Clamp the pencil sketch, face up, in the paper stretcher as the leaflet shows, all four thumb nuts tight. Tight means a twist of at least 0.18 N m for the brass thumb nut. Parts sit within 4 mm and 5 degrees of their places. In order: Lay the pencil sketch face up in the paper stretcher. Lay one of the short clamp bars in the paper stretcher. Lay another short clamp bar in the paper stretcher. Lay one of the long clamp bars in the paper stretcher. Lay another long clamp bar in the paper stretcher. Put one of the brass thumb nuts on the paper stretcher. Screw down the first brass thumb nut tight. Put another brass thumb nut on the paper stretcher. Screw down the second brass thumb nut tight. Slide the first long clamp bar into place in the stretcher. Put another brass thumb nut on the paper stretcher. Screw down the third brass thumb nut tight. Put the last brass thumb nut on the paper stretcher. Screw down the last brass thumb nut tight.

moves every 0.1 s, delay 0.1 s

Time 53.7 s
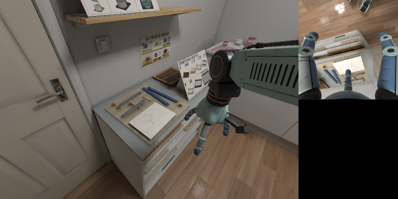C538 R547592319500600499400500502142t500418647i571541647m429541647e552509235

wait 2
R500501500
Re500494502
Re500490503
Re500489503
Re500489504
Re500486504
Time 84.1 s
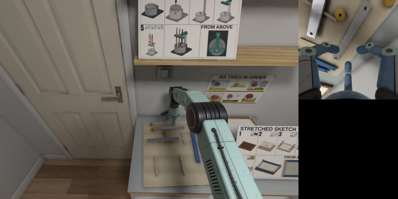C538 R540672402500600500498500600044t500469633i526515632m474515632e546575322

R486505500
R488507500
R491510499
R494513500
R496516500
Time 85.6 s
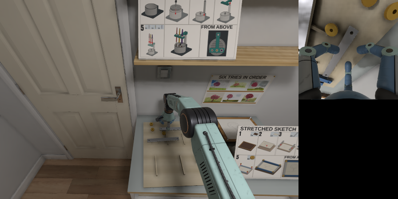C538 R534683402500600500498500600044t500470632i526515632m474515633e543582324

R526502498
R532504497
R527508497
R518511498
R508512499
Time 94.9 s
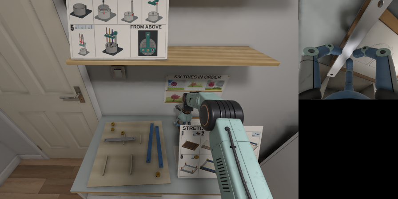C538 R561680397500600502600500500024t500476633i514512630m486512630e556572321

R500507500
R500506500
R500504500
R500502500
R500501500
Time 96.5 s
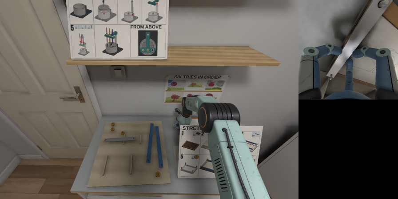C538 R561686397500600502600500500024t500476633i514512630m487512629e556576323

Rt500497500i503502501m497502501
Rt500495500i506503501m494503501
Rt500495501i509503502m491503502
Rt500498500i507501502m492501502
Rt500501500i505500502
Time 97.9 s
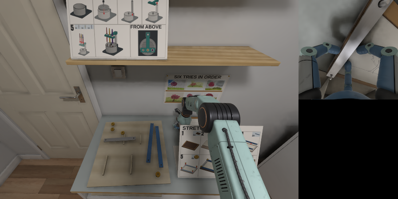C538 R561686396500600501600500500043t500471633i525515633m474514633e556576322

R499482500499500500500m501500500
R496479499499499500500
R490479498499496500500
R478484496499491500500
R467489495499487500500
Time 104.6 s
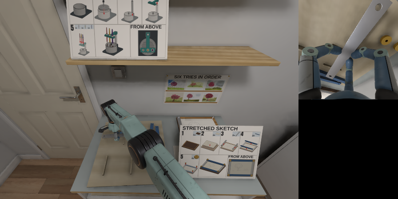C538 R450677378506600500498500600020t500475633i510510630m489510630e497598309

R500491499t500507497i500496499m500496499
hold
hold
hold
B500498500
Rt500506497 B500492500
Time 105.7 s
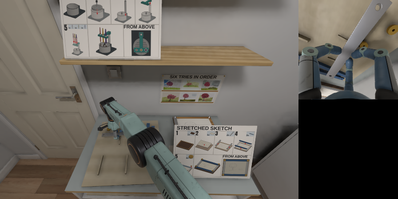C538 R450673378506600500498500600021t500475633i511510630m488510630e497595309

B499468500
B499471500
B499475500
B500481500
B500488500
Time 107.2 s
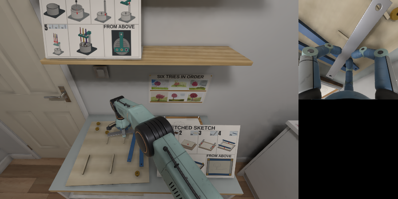C538 R462674382501600500478500598021t500475633i511510630m488510630e505583312

R551500514500480500500
R552500512500480499500
R552500512500481499500
R552499511500482499500
R553500510500483499500
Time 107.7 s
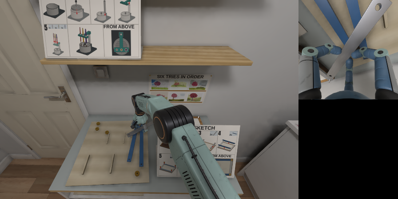C538 R489674389500600500443500582021t500475633i511510630m488510630e520574316

R552500509500484500500
R553500508500484500500
R554499508500484499500
R553499507500485499500
R553500506500486499500
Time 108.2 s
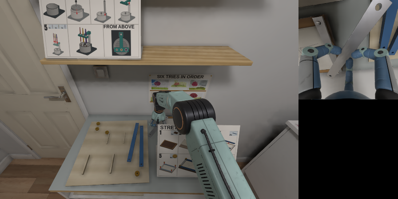C538 R518674394500600500420500560021t500475633i511510630m488510630e535569319

R553500505500487499500
R554500505500487500500
R555500506500486500500
R555500505500486499500
R556500504500487499500
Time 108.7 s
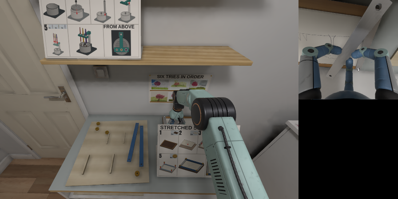C538 R548674397499600500407499538021t500475633i511510630m488510630e550569320

R555500504500488499500
R555500503500488499500
R554500503500488499500
R553500503500489500500
R547502503500490500500
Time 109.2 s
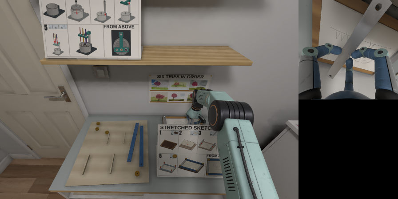C538 R578674398500600500401500514021t500475633i511510630m488510630e565574321

R540505502500492499500
R527507501500495499500
R516507501500497500500
R507507500
R502505500
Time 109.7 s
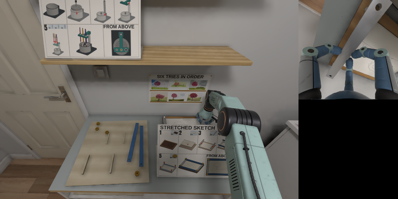C538 R596677399500600500400500501021t500475633i511510630m488510630e575582321

hold
R499500500
hold
hold
R500501500500499499500
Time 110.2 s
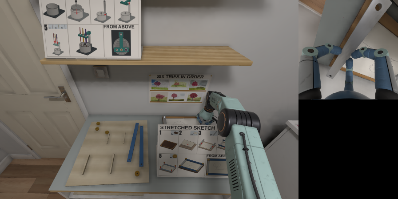C538 R597678399500600500400500501021t500475633i511510630m488510630e575583321

R499503500499499500500
R499505499498499500500
R500506499
R500506500
R500505500
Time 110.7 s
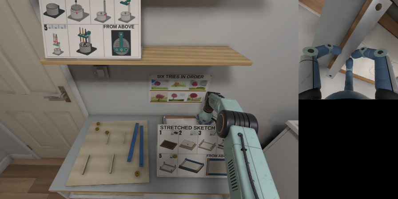C538 R597681399500600498400500500021t500475633i511510630m488510630e575586322

R500504500
R500504500
R500504500t500507496m501496498
R500502500i499495498
hold
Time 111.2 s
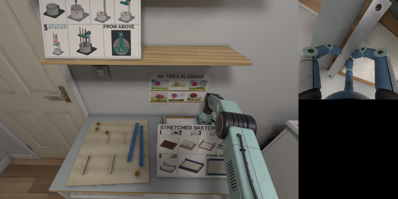C538 R597683399500600498400500500021t500475633i511510630m488510630e575588322

hold
R500502500m502496498
R500504500
R500506500
R500507500
R500507500
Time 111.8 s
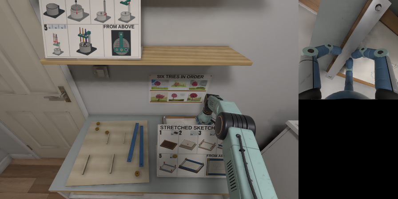C538 R597685399500600498400500500021t500475633i511510630m488510630e575589322

R500505500i498496498
R500503500t500505497i502498499m498498500
Rt500500499i508502502m492501502
Rt500497501i512504503m488504503
R499501500i512504503m488503503
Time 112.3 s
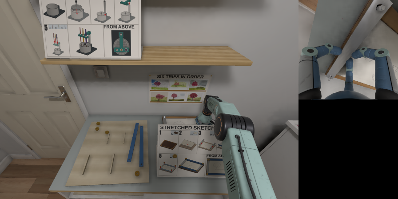C538 R597687399500600498400500500026t500475631i514512631m485511631e575591323

Rt500497502i511502502m490503502
Rt500497501i509502501m492502501
hold
Rm496502502
Rt500498501
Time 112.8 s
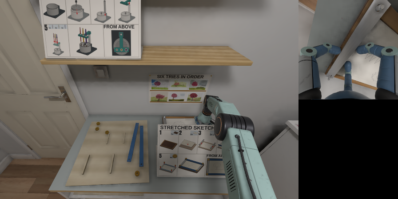C538 R596687399500600498400500500042t500472632i526514632m474514632e575590323

Rt500499500
Rt500501500i501500501m498501502
Ri500500501m499501502
Rt500499499i502501501m497502502
R500499499m496503502
R500495499t500498500i501501501
R500488500i499500501
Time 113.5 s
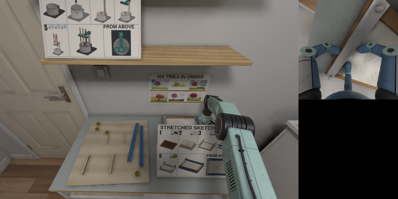C538 R596686399500600498400500500047t500470632i528515633m472516633e575590322

R499481500501500500500i498500500m501500500
R496478498m503499499
R491478494501500500500
R479483491m502499499
R467488488
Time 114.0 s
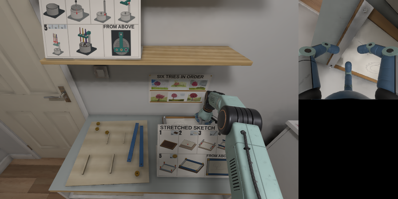C538 R592675397500600500400500500046t500469633i527516633m473516633e572576320

R456494487500499500500
R449498488
R445500491
R445500494
R445500495
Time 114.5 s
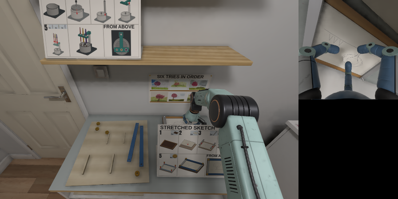C538 R568674392501600501400501499046t500469633i527516633m473516633e561565318

R445500496
R444500497
R444500498
R444500498
R443500498
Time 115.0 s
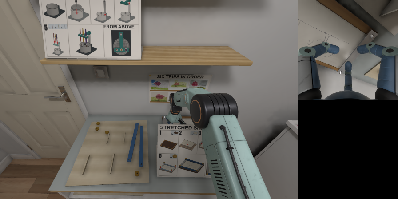C538 R537674390501600500400501499046t500469633i527516633m473516633e546563318

R443500498
R445501497
R447501495
R449500491500499501500
R455500482
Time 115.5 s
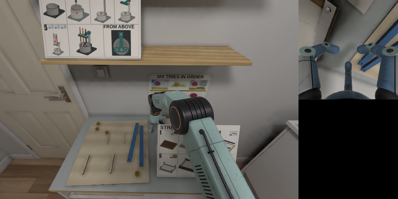C538 R507674388501600500400501499046t500469633i527516633m473516633e530566317

R460500474
R468500466
R476500460
R483500455
R488500453
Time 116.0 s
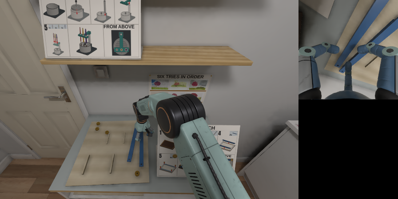C538 R489674371501600501400501498046t500469633i527516633m473516633e520559310

R492502457
R495505463499499500500
R497510474
R499513485
R500514494
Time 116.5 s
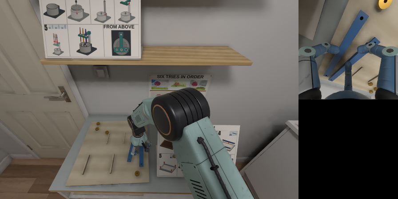C538 R485677352501600500400501497046t500469633i527516633m473516633e516549302

R500514498
R500511500
R500506500
hold
R500501500
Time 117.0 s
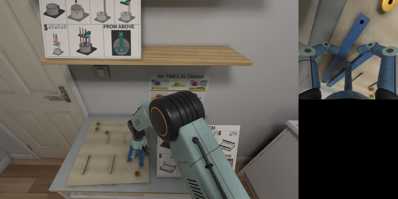C538 R486682351500600500400500497046t500469633i527516633m473516633e515553304

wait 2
R500500508
R500501517
R500502528
R500503534
R500507529
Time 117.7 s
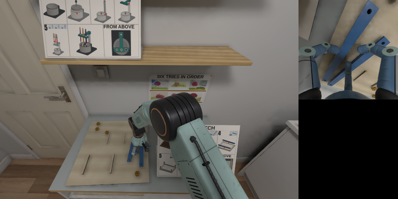C538 R486683358500600500400500497046t500469633i527516633m473516633e515557307

R500511520
R500512510
R500512503
R500509500
R500505499
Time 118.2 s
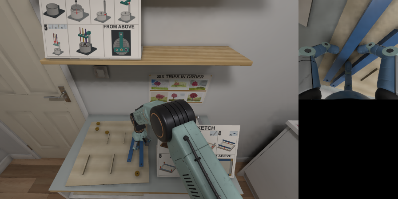C538 R486688367500600500400500497046t500469633i527516633m473516633e515566311

hold
hold
hold
Rt500510500i491494499m509495500
hold
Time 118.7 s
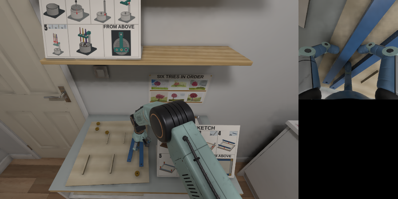C538 R486689367500600500400500498042t500471633i525515633m475514633e515566312

Rt500507500i495497500m505498500
Rt500500499
Rt500503497i497497497m503497497
Rt500506496i492494495m508494495
Rt500508495i490493493m510493493
Ri492494495m507493495
Rt500510495i494493496m505493496
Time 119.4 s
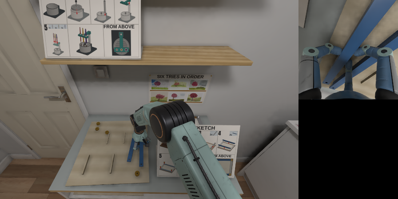C538 R486689367500600500400500497025t500476632i515511630m485512630e515567312

Ri497493498m503493498
Rt500509496m503492498
hold
Ri498492497
R500499500
R500495500i499492497m501492497
R500488500i500492498m500492498
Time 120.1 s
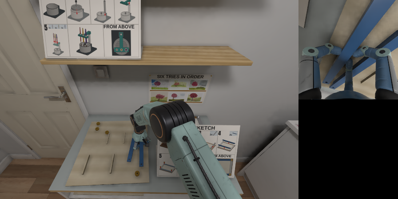C538 R486689367500600500400500497024t500475633i514511631m486511631e515566311

R500479500i501493498m499492498
R501474501500502500500t500508495m498493498
R502473502500504500500i502493498
R504476505500508500500i502493499m498493499
R507483508500514500500t500509496i496496496m505496496
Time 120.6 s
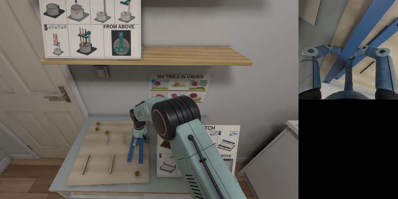C538 R486679368500600500400500500025t500475633i515510631m485510631e517559309

R510490511500520500500i494495495m506495495
R514496514500526500500t500510495i493495495m507495495
R517499514500528500500i495494496m505493496
R518500514500528500500m503493497
R520499513500528500500
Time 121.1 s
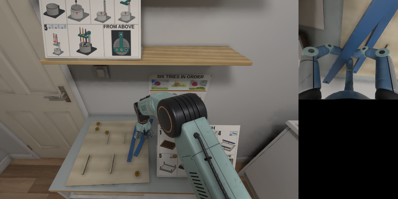C538 R492674374500600500408500539023t500476633i512511630m488511630e521559310

R522499513500527500500t500508496i498495497m502495497
R525499512500527500500i499495498m501495498
R527500510500527500500t500507497i500495499
R532499509501527500500i500496499m500496499
R537499508501526500500t500506497i501496499
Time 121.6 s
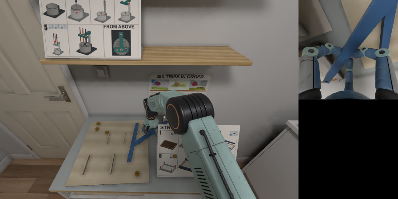C538 R505674380500600500440501580023t500476633i512511630m488511630e528560313

R542499506500525500500m499496499
R547500504500524500500i502497499m498497499
R550499501500521500500i501497500
R552499497500518500500t500505497
R551499495500513500500t500506497i499495499m501495499
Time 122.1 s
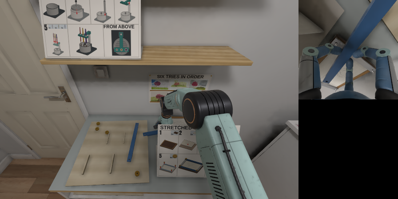C538 R529674383500600500482500598024t500476633i514512630m486512630e540558314

R552499493500510499500t500507496i498495497m502495498
R548501491500507499500
R542502491500504499500i498495498
R533504493500502500500i499496498
R522507495500501500500
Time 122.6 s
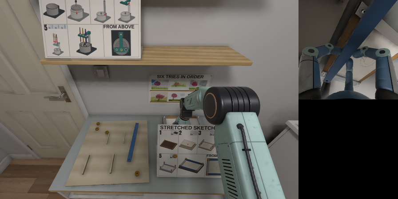C538 R555674379500600500500500600024t500476633i513511630m487511630e553554313

R512508497
R504506499
R501503500
hold
hold
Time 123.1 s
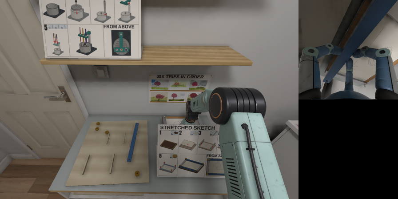C538 R561678377500600500501500600024t500476633i513512630m487511630e557555314

R503502500500500499500
R506504499
R508507499500500499500
R508508499500500498500
R505508500
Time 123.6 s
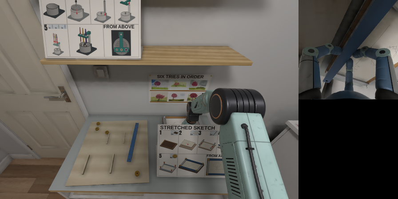C538 R564680377502600500501500600024t500476633i513512630m487511630e558556314

R502507500
R500506500
R500505500
R500505500t500508496i498495498m503495498
R500503500
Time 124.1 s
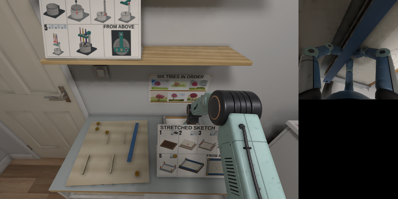C538 R565684377503600500501500600023t500476633i513512630m487512630e558559316

R500501500
hold
hold
R500501500t500507497m501495498
R500502500i499495498m500495498
R500503500m500495499
